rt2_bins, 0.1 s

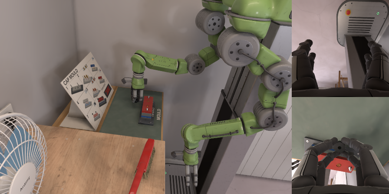R 409 -130 882, 1 0 -100, 27 -96 0, 7, tips 19 -13 146, 18 10 146, -18 7 146, -18 -8 146. L 98 190 695, -17 0 -99, 0 -100 0, 126, tips 18 74 147, 18 -74 147, -18 -74 147, -18 74 147. Base. Camera 368 857 1520, -1 -85 -53, -99 -5 10

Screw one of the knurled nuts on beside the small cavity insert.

0 116 142 136 128 129 162 255 128 128 128 128 127 128 128 127 128 128 129 128 128 128 128 128 128 128 0 128 128 128 128 128 128 128 128 128 128 128 128 128 128 128
